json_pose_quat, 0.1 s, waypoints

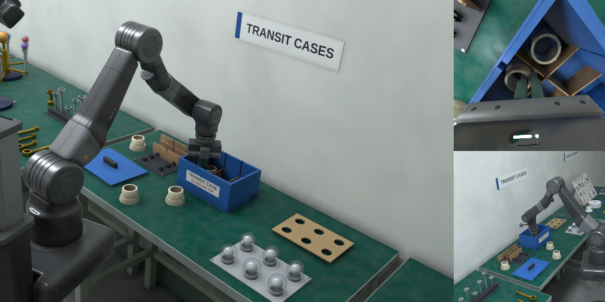R 565 -210 852, -2 -1 -100, 45 -89 0, 7. Base. Camera -908 -827 1729, 84 31 -44, 39 -91 11
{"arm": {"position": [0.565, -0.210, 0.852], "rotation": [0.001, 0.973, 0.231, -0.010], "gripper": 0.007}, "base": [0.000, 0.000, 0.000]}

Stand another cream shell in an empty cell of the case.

{"arm": {"position": [0.565, -0.210, 0.844], "rotation": [0.001, 0.973, 0.231, -0.009], "gripper": 0.004}}
